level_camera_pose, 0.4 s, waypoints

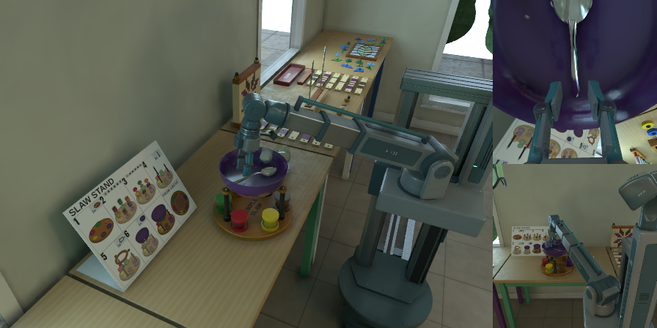R -7 753 1041, -14 99 -7, 47 0 -88, 34. Base. Camera 971, 0 58 82, 100 0 0
R498688510486599493547500412034 B500500500

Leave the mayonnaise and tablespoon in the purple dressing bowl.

R511670511486599497546504411060
